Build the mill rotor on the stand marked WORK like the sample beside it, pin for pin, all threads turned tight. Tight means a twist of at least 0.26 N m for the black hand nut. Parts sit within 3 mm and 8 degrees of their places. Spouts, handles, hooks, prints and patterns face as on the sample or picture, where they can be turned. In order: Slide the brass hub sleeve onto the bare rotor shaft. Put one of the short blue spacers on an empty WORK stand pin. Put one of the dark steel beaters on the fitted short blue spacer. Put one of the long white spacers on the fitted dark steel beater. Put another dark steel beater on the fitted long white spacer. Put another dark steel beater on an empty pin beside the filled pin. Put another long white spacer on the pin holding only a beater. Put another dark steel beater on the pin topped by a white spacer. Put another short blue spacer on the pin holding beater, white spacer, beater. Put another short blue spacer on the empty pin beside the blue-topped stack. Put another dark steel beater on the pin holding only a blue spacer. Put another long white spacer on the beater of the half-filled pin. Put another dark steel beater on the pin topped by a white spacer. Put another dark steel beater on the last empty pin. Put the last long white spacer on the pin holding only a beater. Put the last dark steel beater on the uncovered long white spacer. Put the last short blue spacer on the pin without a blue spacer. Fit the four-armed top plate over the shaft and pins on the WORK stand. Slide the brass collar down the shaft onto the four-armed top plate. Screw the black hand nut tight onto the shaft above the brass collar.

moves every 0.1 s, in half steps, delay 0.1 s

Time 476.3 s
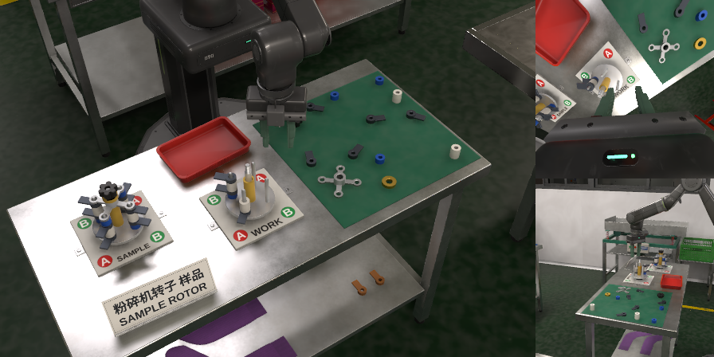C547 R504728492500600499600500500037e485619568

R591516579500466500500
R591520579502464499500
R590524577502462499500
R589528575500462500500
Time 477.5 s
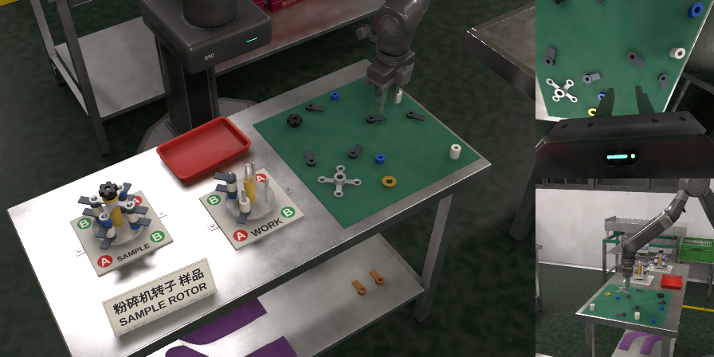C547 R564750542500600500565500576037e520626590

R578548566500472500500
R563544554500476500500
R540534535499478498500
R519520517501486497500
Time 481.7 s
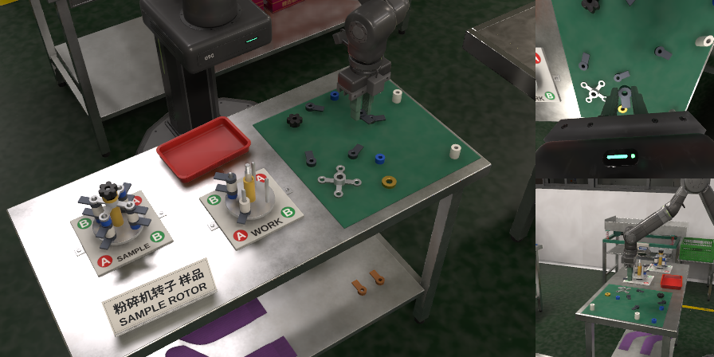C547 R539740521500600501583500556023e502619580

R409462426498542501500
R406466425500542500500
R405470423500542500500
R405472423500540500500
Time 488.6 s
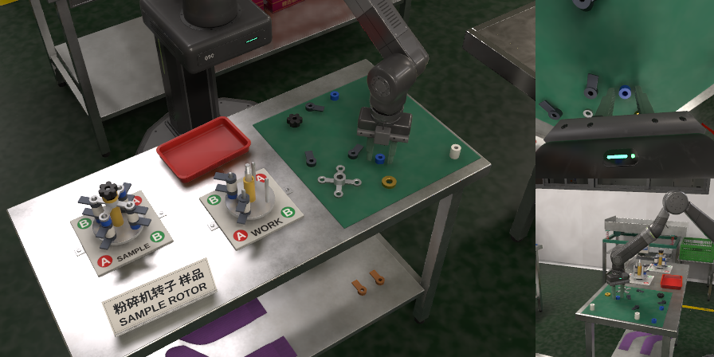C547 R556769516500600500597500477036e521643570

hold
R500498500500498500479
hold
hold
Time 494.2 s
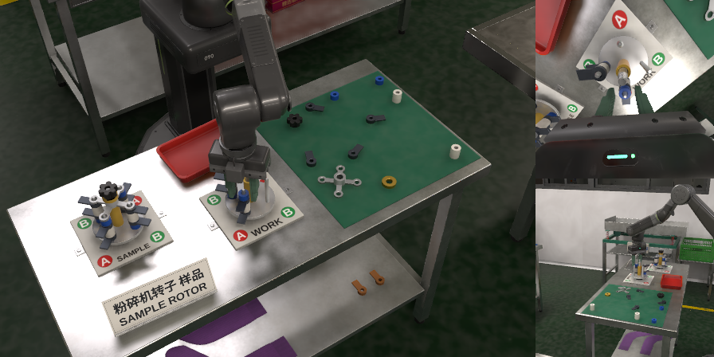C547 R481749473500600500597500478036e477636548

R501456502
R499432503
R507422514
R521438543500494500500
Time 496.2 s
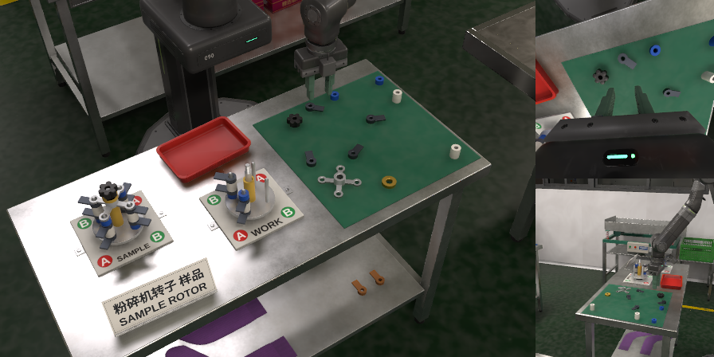C547 R525752557499600500590501543036e505612596

R540540577502482499500
R527532552500484500500
R514520529500488500500
R504508511
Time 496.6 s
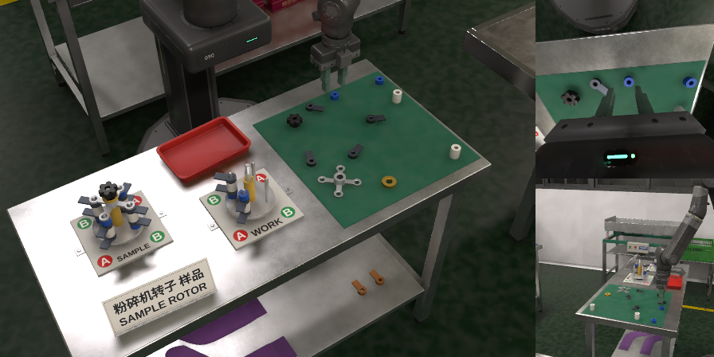C547 R533760572499600500583501555036e514616601

hold
hold
hold
R498512501
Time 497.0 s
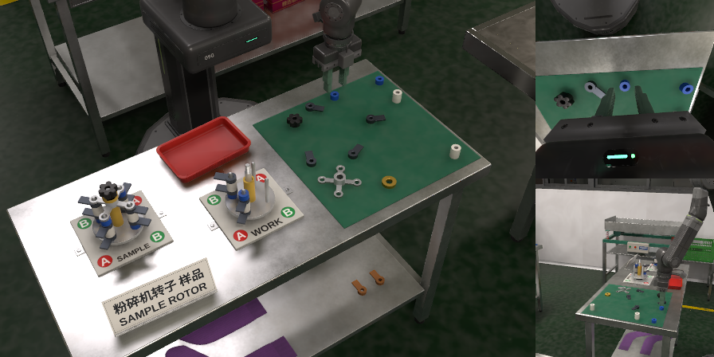C547 R533761573500600500583500556036e515616601

R498524501
R498528501
R497526499
R498520501
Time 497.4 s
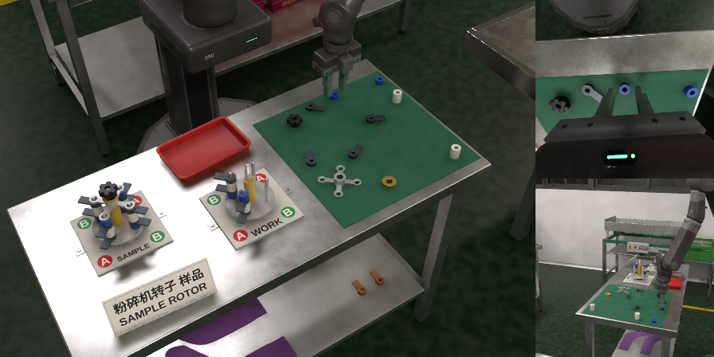C547 R533767572500600500583500556036e519621598

R498514501
R498506501
hold
hold
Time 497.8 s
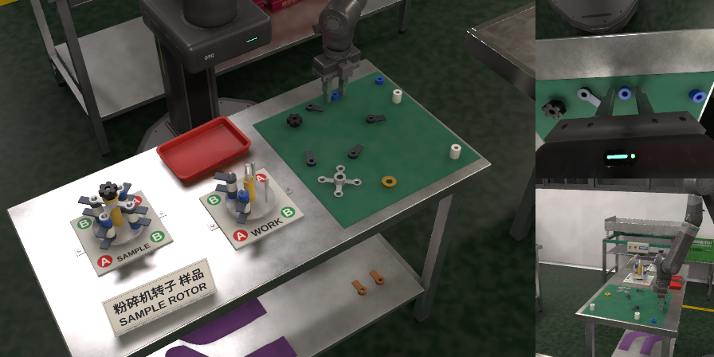C547 R533769572500600500583500556036e521622598

R498498501499500498479
hold
hold
hold
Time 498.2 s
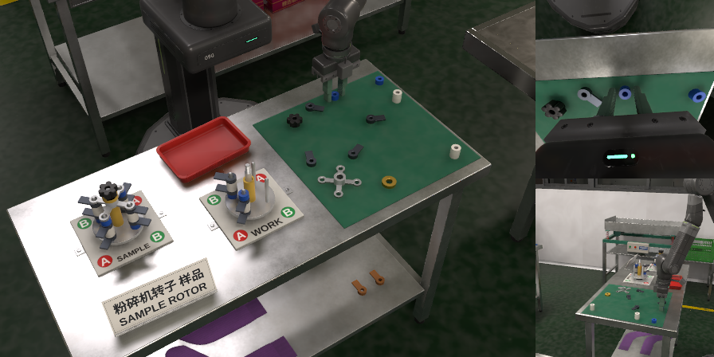C547 R533769572500600500583500556021e520622598

hold
hold
R497490499502500499493
R497476497
R488462479500496500504
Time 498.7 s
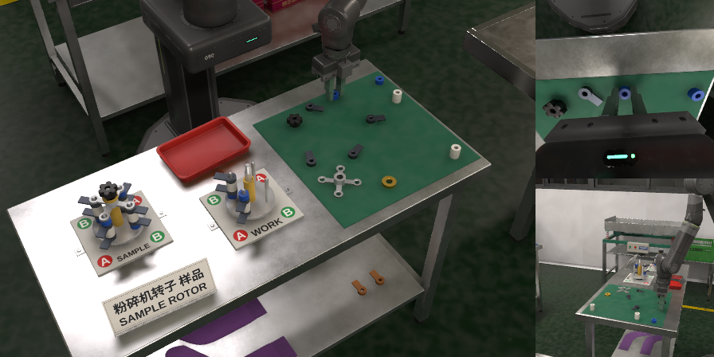C547 R533766572501600501583499556021e518620598

R476450449500492500500
R465448423500486500500
R458454409500482500500
R454462404498480501500
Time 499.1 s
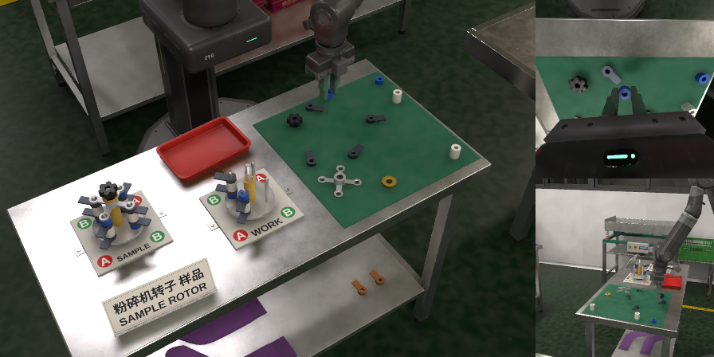C547 R526756557501600501577499564021e506614592

R453466400498478501500
R453470400498476501500
R455474399500476500500
R455476399500474500500
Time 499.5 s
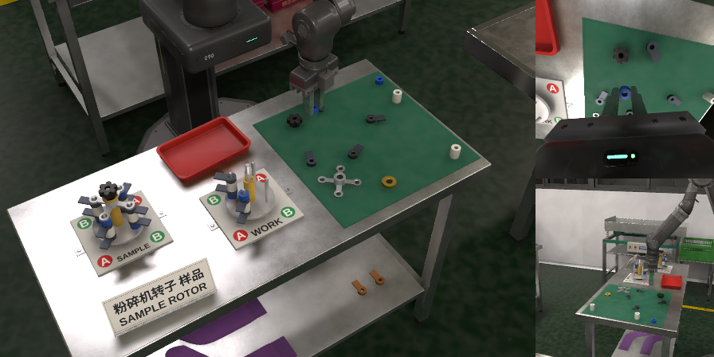C547 R515749531501600501563499578021e496614582

R452476398498472501500
R453478400498472501500
R455480399498474501500
R454482397498476501500
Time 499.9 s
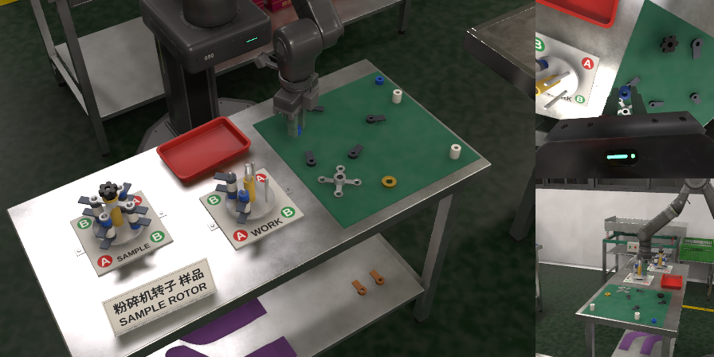C547 R506745511500600501547499588021e489618571

R453484400500476500500
R453486402500476500500
R456488405498478501500
R464490421498482501500
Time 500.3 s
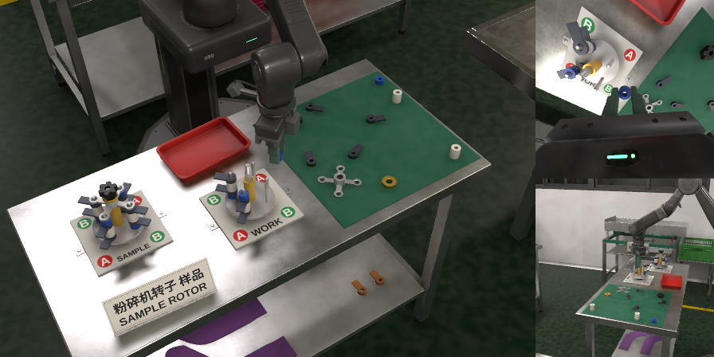C547 R496742489500600501530499595021e484626560

R475494447498486501500
R486496473498490501500
R495498491
hold
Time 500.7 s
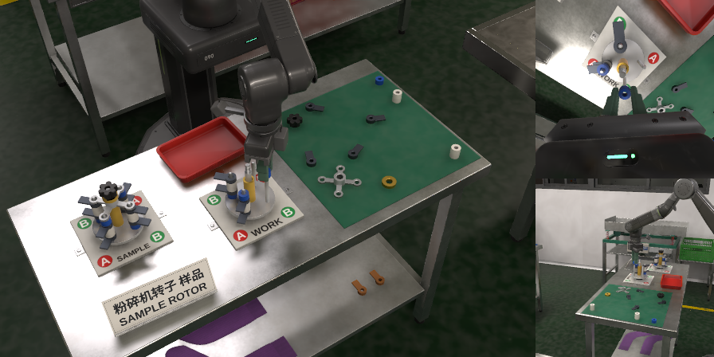C547 R492741480500600500523500597021e482629556

hold
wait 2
R504498505
hold
hold
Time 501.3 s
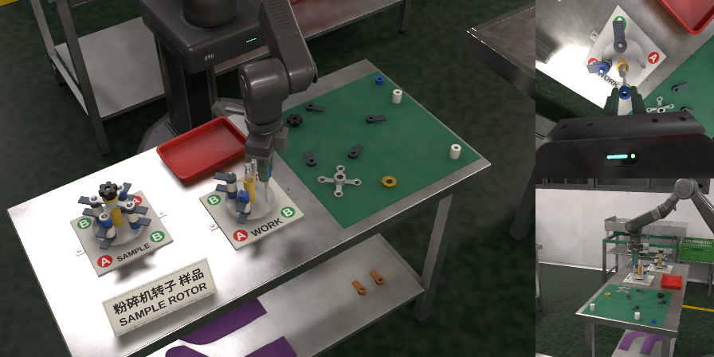C547 R492741481500600500523500597021e482629556

hold
R501506502
R501514502
R500518500
R500522500499500498500
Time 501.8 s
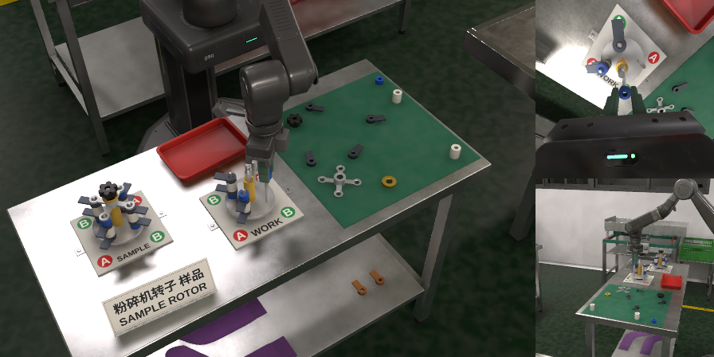C547 R492744481500600500523500597021e482630555

R501532502
R501542502
R501550502
R501554502
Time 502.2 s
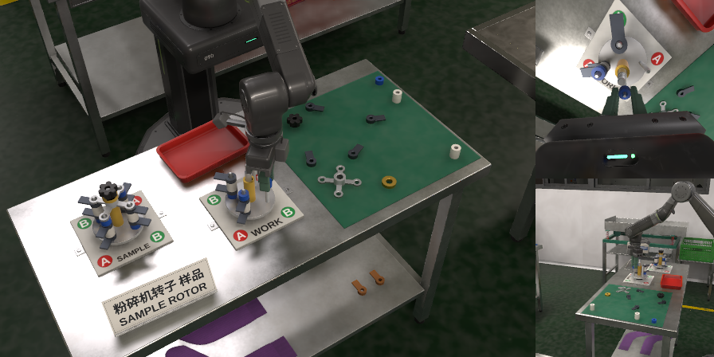C547 R492751481500600500523500597021e484635551

R501544502
R499528503
R499516503
R501508502
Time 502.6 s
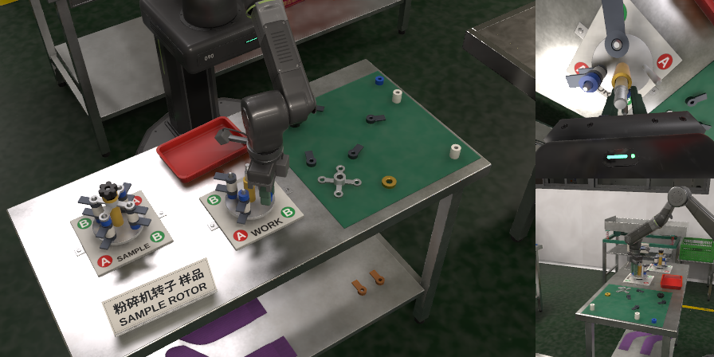C547 R492760481500600500523500597021e485639549

R501502502
hold
hold
R501500502500500500517
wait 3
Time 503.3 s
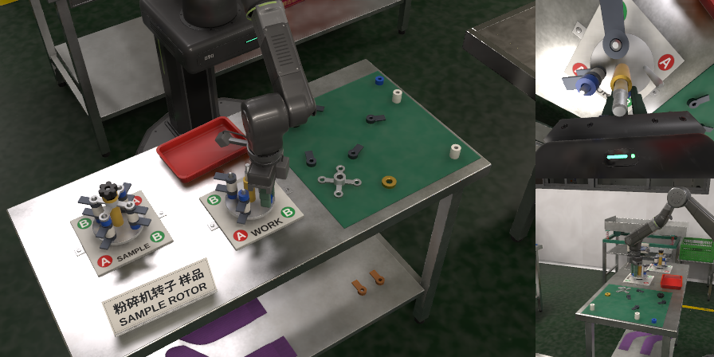C547 R493761481500600500523500597021e485640548

hold
hold
R499488503
R499470503
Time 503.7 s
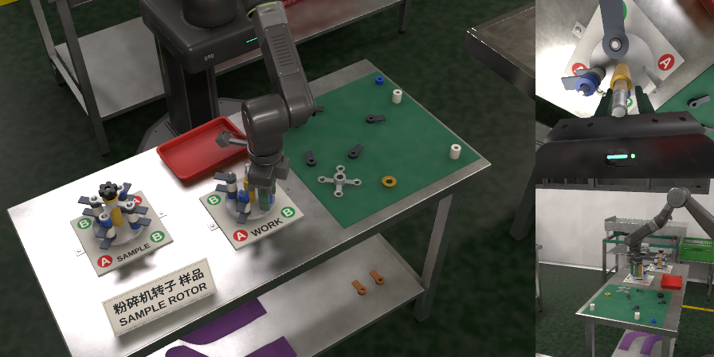C547 R493761481500600500523500597038e485639549

R500440500
R501410502
R501398504
R505410507
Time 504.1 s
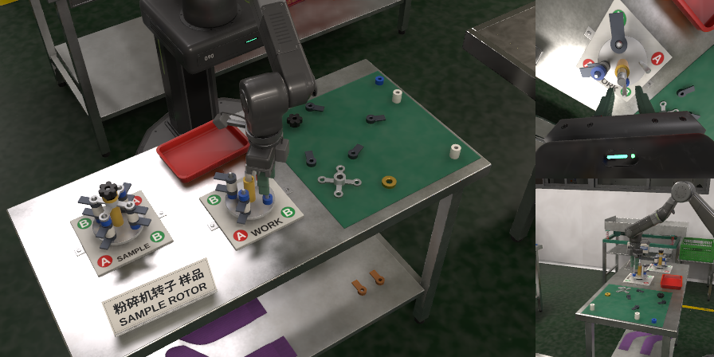C547 R493743481501600500523500597038e482630555

R521438524501498502500
R546468554501494502500
R565494577500492500500
R574510586500490500500
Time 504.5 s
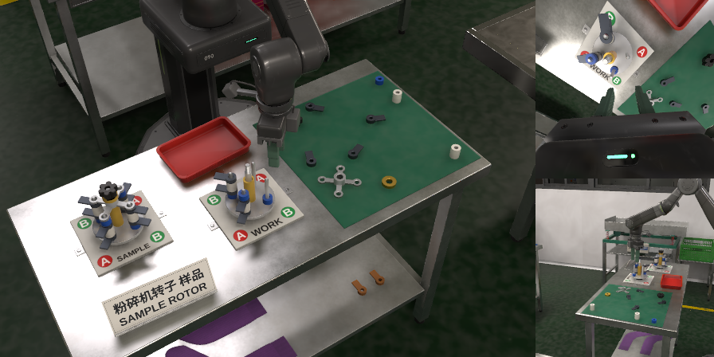C547 R502735491500600500519500598038e485622565

R578520590502488499500
R578524591502486499500
R578528591500486500500
R578530591499486498500
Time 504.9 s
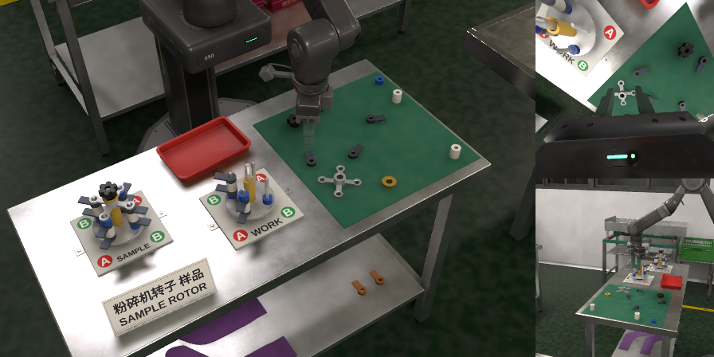C547 R522741514500600500508500600038e495619574

R578532590499486498500
R575534588500484500500
R575536588502484499500
R574538586502486499500
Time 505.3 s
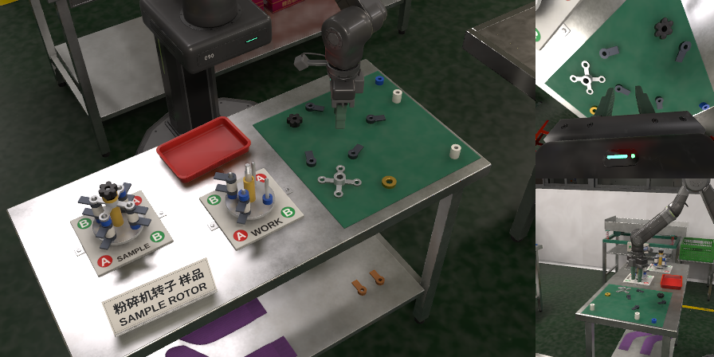C547 R539750533500600500496500600038e506620583

R572542585500488500500
R571544581499488498500
R557540567501490497500
R534532543502492499500
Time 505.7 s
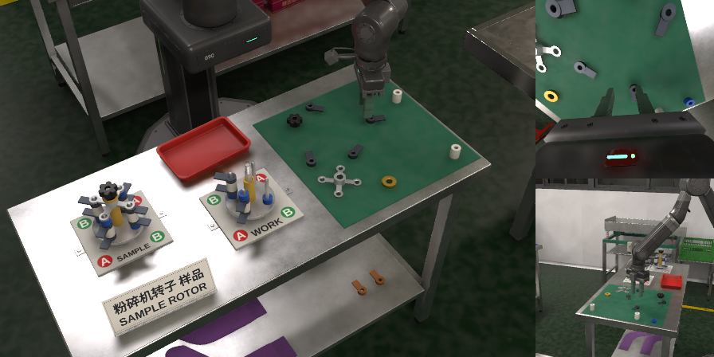C547 R552758548500600500488500599038e518624590

R516520522500494500500
R505508507
hold
hold
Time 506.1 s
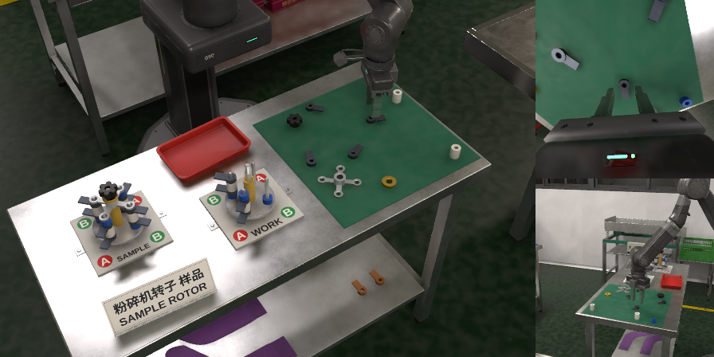C547 R554761551500600500486500599038e521626591

R498498501
hold
hold
R496498499
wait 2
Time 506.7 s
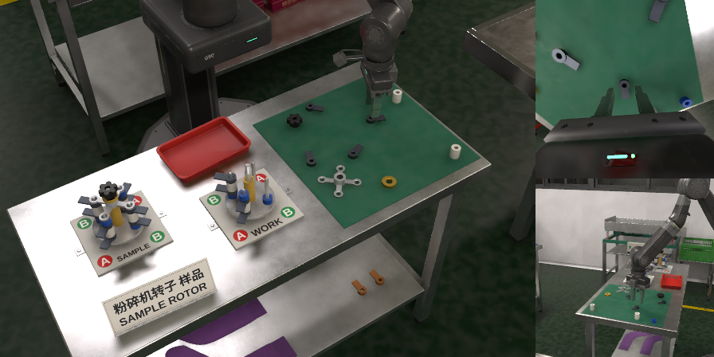C547 R554761551500600500486500599038e521626591

hold
R498510501
R498524501500498500500
R500528500
R498526501
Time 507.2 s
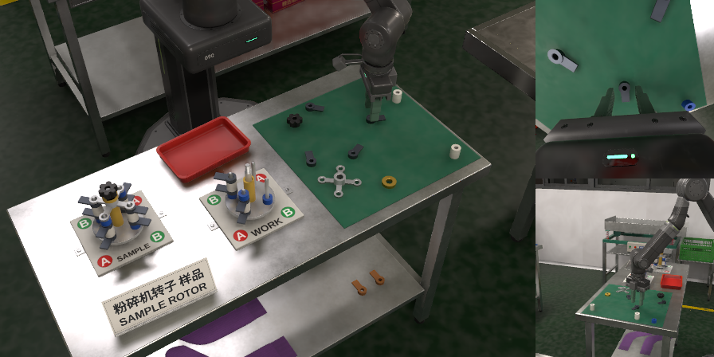C547 R554765551499600500485500599038e523629589

R498520501
R498514501
R498506501
hold
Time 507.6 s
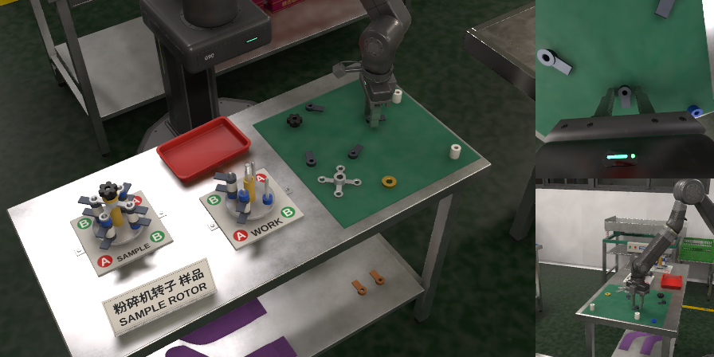C547 R554769551500600500485500599038e525631588

hold
R498498501499500498480
hold
hold
hold
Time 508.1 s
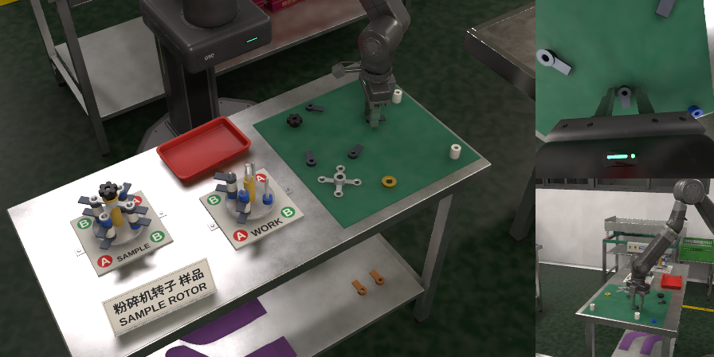C547 R554769551500600500485500599023e524631588

hold
hold
R497490499500500500493
R494472496500500500504
R480456479500502500500
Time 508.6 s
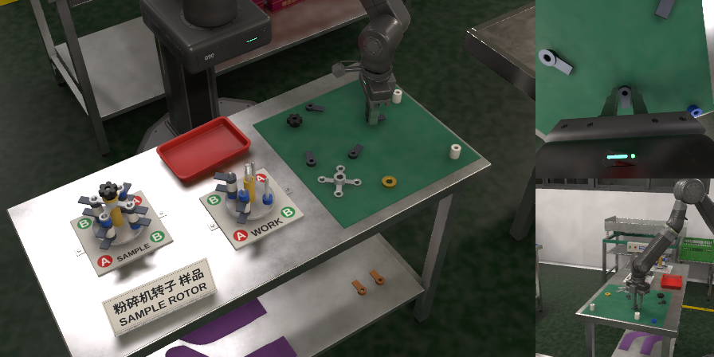C547 R554766550500600500485500599023e523629589

R456446454500506500500
R438446431500508500500
R428452419500510500500
R424460416500512500500
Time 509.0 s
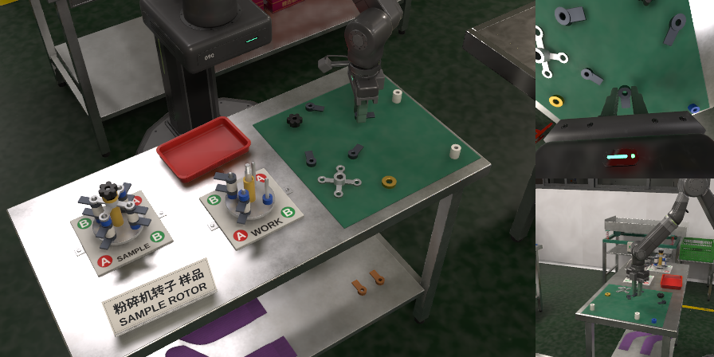C547 R542755536500600500491500600023e511623583

R424464414500514500500
R422468415500514500500
R422470415498514501500
R423472412498516501500
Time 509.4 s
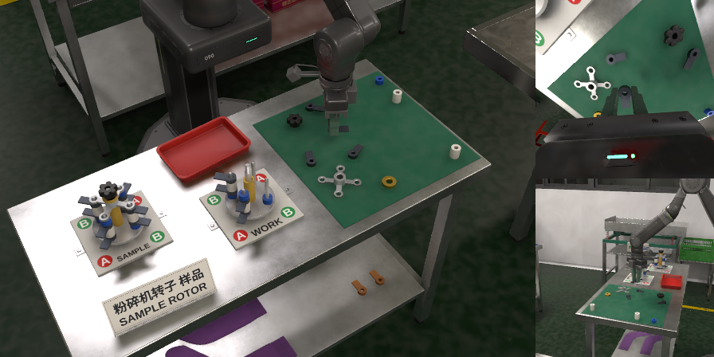C547 R525748517501600500501500600023e500621574

R421476413500516500500
R421478413500514500500
R421480413498514501500
R424482414498514501500
